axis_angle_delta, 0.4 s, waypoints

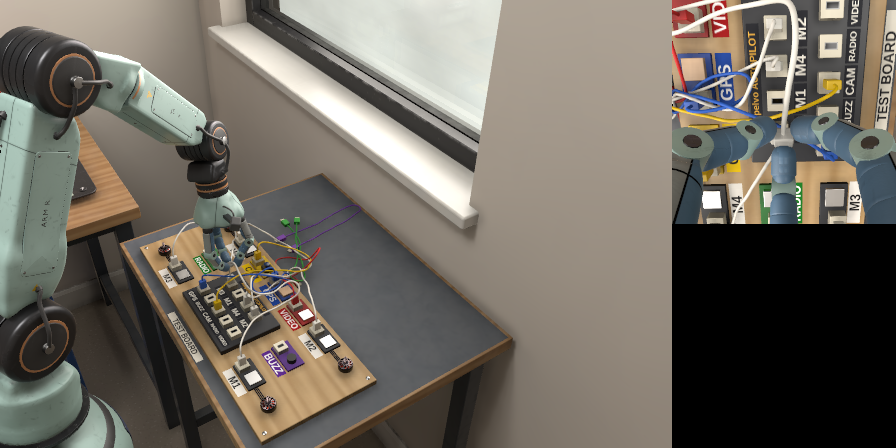R 363 -24 115, -9 -21 -97, -61 78 -12, 12, tips 0 -14 146, 12 7 146, -12 7 145. Base. Camera -279 -744 934, 64 46 -61, 58 -81 0

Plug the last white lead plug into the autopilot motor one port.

position: -0.9 0.8 -1.2; rotation: -0.29 0.17 0.94 2.1; gripper: 0.0; thumb: 0.1 1.1 -0.5; index: -1.0 -1.2 -0.8; middle: 0.4 -0.3 -0.2
base: 0.1 0.0 0.0
